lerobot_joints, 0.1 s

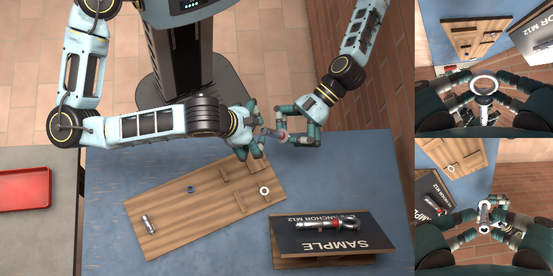R joints 51 39 -47 119 -101 83 88, 431 -35 230, 11 56 -82, -93 36 13, 21, tips 19 -18 109, 19 19 109, -19 19 109, -19 -19 109. L joints 30 53 -54 113 96 -33 -153, 451 39 136, 27 -86 -44, 96 18 24, 33, tips 19 25 110, 19 -24 110, -19 -21 110, -19 21 109. Torso joints 701. Base. Camera 708 -297 1228, -30 15 -94, 44 90 0
{"right_j1.pos": 51.3, "right_j2.pos": 39.3, "right_j3.pos": -46.8, "right_j4.pos": 118.6, "right_j5.pos": -100.9, "right_j6.pos": 82.8, "right_j7.pos": 88.1, "right_grip.pos": 18, "right_thumb_x.pos": 18.6, "right_thumb_y.pos": -18.3, "right_thumb_z.pos": 109.1, "right_index_x.pos": 18.6, "right_index_y.pos": 18.6, "right_index_z.pos": 109.1, "right_middle_x.pos": -18.6, "right_middle_y.pos": 19.0, "right_middle_z.pos": 108.9, "right_ring_x.pos": -18.6, "right_ring_y.pos": -18.8, "right_ring_z.pos": 109.3, "left_j1.pos": 30.0, "left_j2.pos": 53.5, "left_j3.pos": -53.7, "left_j4.pos": 113.1, "left_j5.pos": 96.4, "left_j6.pos": -32.6, "left_j7.pos": -153.0, "left_grip.pos": 29, "left_thumb_x.pos": 18.7, "left_thumb_y.pos": 24.6, "left_thumb_z.pos": 109.6, "left_index_x.pos": 18.6, "left_index_y.pos": -24.4, "left_index_z.pos": 110.1, "left_middle_x.pos": -18.6, "left_middle_y.pos": -21.0, "left_middle_z.pos": 109.9, "left_ring_x.pos": -18.6, "left_ring_y.pos": 20.7, "left_ring_z.pos": 108.9, "t1.pos": 700.8, "forward.pos": 0.0, "left.pos": 0.0, "turn_left.pos": 0.0}

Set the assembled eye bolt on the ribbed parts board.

{"right_j1.pos": 53.8, "right_j2.pos": 39.5, "right_j3.pos": -48.7, "right_j4.pos": 115.7, "right_j5.pos": -99.4, "right_j6.pos": 81.7, "right_j7.pos": 50.2, "right_grip.pos": 19, "right_thumb_x.pos": 18.6, "right_thumb_y.pos": -17.7, "right_thumb_z.pos": 109.4, "right_index_x.pos": 18.6, "right_index_y.pos": 18.8, "right_index_z.pos": 109.2, "right_middle_x.pos": -18.6, "right_middle_y.pos": 19.0, "right_middle_z.pos": 109.2, "right_ring_x.pos": -18.6, "right_ring_y.pos": -18.8, "right_ring_z.pos": 109.4, "left_j1.pos": 30.0, "left_j2.pos": 53.5, "left_j3.pos": -53.6, "left_j4.pos": 113.1, "left_j5.pos": 96.5, "left_j6.pos": -32.6, "left_j7.pos": -153.0, "left_grip.pos": 16, "left_thumb_x.pos": 18.7, "left_thumb_y.pos": 13.5, "left_thumb_z.pos": 105.4, "left_index_x.pos": 20.6, "left_index_y.pos": -5.4, "left_index_z.pos": 98.0, "left_middle_x.pos": -16.6, "left_middle_y.pos": -8.3, "left_middle_z.pos": 102.9, "left_ring_x.pos": -16.6, "left_ring_y.pos": 5.7, "left_ring_z.pos": 95.9, "t1.pos": 700.9, "forward.pos": 0.1, "left.pos": -0.2, "turn_left.pos": 0.0}
